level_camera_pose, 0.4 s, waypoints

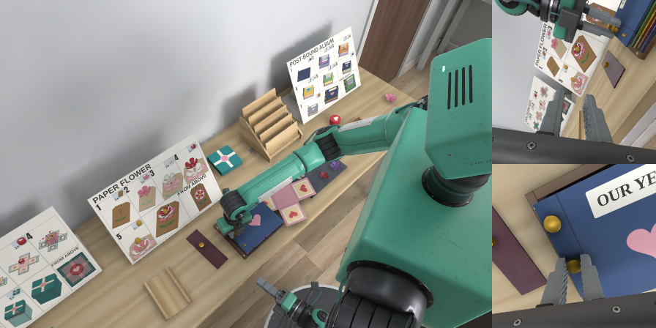R -23 1208 571, 0 100 1, 88 -1 48, 16. L 64 1149 375, -79 3 61, 12 99 10, 23. Base. Camera 2068, 1 81 59, 100 -1 0
R494802393500600501588499548016 L516787344421503561512599510023 B500500500

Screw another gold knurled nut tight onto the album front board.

R494802392500600500598500478031
